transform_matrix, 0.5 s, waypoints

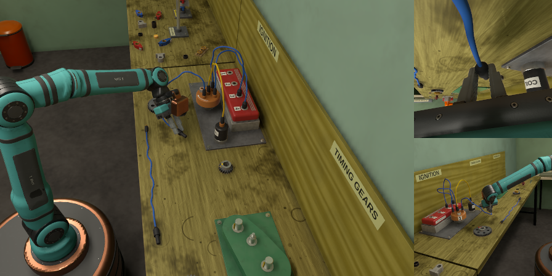R 625 195 894, 32 -57 -76, 79 60 -12, 19. Camera 513 -836 1884, 16 69 -71, 98 -19 3
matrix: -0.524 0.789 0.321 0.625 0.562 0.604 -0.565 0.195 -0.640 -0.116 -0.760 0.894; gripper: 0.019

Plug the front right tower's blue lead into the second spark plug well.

matrix: -0.864 0.323 0.386 0.625 0.062 0.829 -0.556 0.257 -0.500 -0.456 -0.736 0.968; gripper: 0.000
